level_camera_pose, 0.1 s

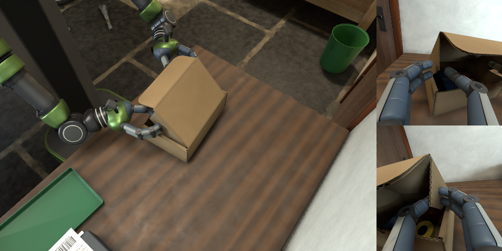R -79 636 384, 96 -4 -29, -29 10 -95, 0, tips 0 -8 145, 12 6 145, -12 7 146. L 4 633 586, 64 0 -77, -77 -4 -64, 22, tips 0 19 146, 12 -20 147, -12 -19 147. Base. Camera 745, 0 86 52, 100 -1 0
R480659346596496471471510405000t500500500i500500500m500500500 L501658397564500423423496436022t500500500i500500500m500500500 B500500500

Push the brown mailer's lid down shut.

R480660346596497471472510405000t500521487i500493499m500486493 L504654406557513419419493442022t500501500i500501500m500501500
